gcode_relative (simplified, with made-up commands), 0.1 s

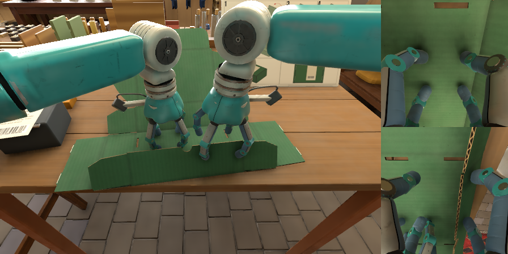R 431 -58 49, 0 7 -100, -80 60 4, 80, tips 0 -47 123, 49 0 123, 0 47 123, -46 0 123. L 476 53 16, 0 -3 -100, 60 80 -2, 56, tips 0 34 124, 36 0 124, 0 -35 123, -35 0 123. Base. Head 0 42. Camera 157 0 335, 75 0 -67, 0 -100 0

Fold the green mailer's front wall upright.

T1 G91 G1 X5.0 Y0.5 Z-4.2 A0.2 B-0.9 C-0.1 S80.3
T1 M100 (index) -1.3 0.0 0.3
T2 G91 G1 X0.0 Y0.0 Z0.0 A0.0 B0.0 C0.0 S56.8
